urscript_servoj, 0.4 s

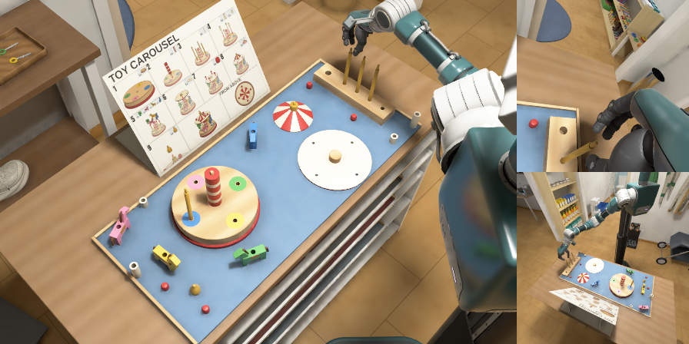R joints -37 31 70 89 36 -61 20, 119 -726 185, 6 -1 -100, 29 -96 3, 26, tips 16 26 124, 24 67 125, 6 67 125, -10 40 66, -21 39 60. Torso joints 890. Base. Camera 392 365 1193, -1 -56 -83, -100 2 1
servoj([-0.6499, 0.5335, 1.2142, 1.5581, 0.6321, -1.0724, 0.3526])
rq_move(187)
set_thumb([0.016, 0.026, 0.124])
set_index([0.024, 0.067, 0.125])
set_middle([0.006, 0.067, 0.125])
set_ring([-0.010, 0.040, 0.066])
set_little([-0.021, 0.039, 0.060])
set_torso([0.890])
set_base([0.000, 0.000, 0.0000])

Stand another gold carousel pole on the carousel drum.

servoj([-0.6163, 0.5131, 1.1709, 1.4924, 0.6082, -0.9957, 0.3330])
set_index([0.024, 0.068, 0.126])
set_base([0.000, 0.000, 0.0003])
